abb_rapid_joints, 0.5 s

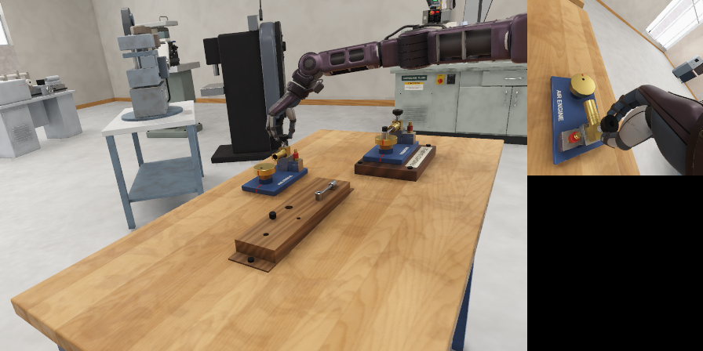R joints 85 56 -91 46 111 -52 -34, 609 -435 117, 0 -1 -100, 96 29 0, 23, tips 12 20 105, 20 56 106, 6 56 106, -9 34 56, -18 33 50. Torso joints 679. Camera 504 569 379, 16 -92 -35, -99 -13 -10
MoveAbsJ [85.0,55.7,-90.8,46.2,110.8,-52.0,-34.2], vmax, fine, tool0;
g_MoveTo 23.2;
Set_thumb [12.1,20.2,104.9];
Set_index [20.3,56.2,106.2];
Set_middle [5.6,55.7,105.8];
Set_ring [-8.6,34.3,55.5];
Set_little [-17.7,33.1,49.5];
Set_torso [678.7];

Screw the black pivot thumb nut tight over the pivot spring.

MoveAbsJ [93.9,57.0,-106.5,68.3,65.8,-53.8,56.4], vmax, fine, tool0;
g_MoveTo 5.8;
Set_thumb [14.0,37.5,100.3];
Set_index [18.9,45.5,103.3];
Set_middle [4.7,46.9,102.5];
Set_ring [-8.6,34.3,53.5];
Set_little [-17.7,33.1,47.5];
